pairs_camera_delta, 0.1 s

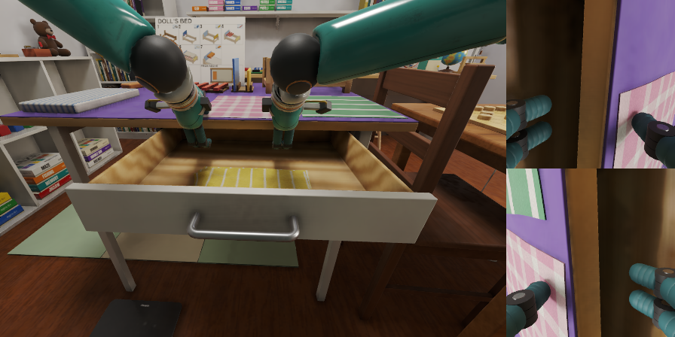R 67 -101 512, 4 16 99, -2 99 -16, 62, tips 0 -41 145, 12 38 147, -12 39 146. L -122 -107 523, 3 16 99, 2 -99 16, 63, tips 0 42 146, 12 -39 147, -12 -39 147. Base. Head 3 29. Camera 917, 0 -88 -48

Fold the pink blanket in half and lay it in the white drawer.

R: position x=+0 y=+4 z=-6 rotation rx=-0.2 ry=+0.1 rz=+0.0 grip=-2 thumb thumb_x=+0 thumb_y=+2 thumb_z=+0 index index_x=+0 index_y=+0 index_z=+0 middle middle_x=+0 middle_y=+0 middle_z=+0 | L: position x=-1 y=+6 z=-7 rotation rx=-0.4 ry=+0.0 rz=+0.0 grip=-15 thumb thumb_x=+0 thumb_y=-6 thumb_z=+0 index index_x=+0 index_y=+0 index_z=+0 | base forward=+0 left=+0 turn_left=+0.0 | head pan=+0.0 tilt=-0.1
